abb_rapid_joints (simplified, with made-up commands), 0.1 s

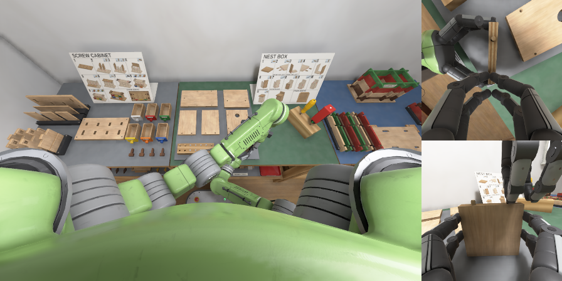R joints -56 -46 58 46 54 105 0, 403 -167 82, 87 -49 1, -49 -87 -1, 102, tips 18 -59 147, 18 59 147, -18 59 147, -18 -59 147. L joints -54 17 41 52 126 139 -29, 386 -215 139, 1 0 -100, 87 -49 1, 0, tips 19 3 143, 18 -11 147, -18 -8 147, -18 8 147. Torso joints 802. Base. Head 0 65. Camera 93 -2 786, 42 0 -91, 0 -100 0
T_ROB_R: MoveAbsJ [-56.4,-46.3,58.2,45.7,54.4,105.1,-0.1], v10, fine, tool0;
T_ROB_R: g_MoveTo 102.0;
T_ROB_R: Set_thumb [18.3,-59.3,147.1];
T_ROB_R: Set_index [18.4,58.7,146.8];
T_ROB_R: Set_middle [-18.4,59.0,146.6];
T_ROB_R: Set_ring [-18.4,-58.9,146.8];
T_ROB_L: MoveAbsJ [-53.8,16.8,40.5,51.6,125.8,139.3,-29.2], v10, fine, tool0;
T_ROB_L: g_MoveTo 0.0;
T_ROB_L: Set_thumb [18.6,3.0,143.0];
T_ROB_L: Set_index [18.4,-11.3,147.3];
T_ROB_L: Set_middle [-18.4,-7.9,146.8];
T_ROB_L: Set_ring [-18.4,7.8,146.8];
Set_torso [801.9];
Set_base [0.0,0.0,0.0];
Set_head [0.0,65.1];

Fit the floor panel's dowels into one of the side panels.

T_ROB_R: MoveAbsJ [-56.5,-47.1,58.9,46.4,54.5,105.2,-0.8], v40, fine, tool0;
T_ROB_R: g_MoveTo 87.3;
T_ROB_R: Set_thumb [18.4,-11.8,140.8];
T_ROB_R: Set_index [17.4,-8.4,129.8];
T_ROB_R: Set_middle [-19.4,-9.1,129.6];
T_ROB_R: Set_ring [-19.4,15.0,126.8];
T_ROB_L: MoveAbsJ [-54.0,16.3,45.0,50.8,121.6,144.7,-29.7], v200, fine, tool0;
T_ROB_L: g_MoveTo 12.7;
T_ROB_L: Set_thumb [18.6,16.0,145.0];
T_ROB_L: Set_index [18.4,-19.3,147.3];
T_ROB_L: Set_middle [-18.4,-17.9,146.8];
T_ROB_L: Set_ring [-18.4,17.8,146.8];
Set_base [-0.1,-0.2,0.0];
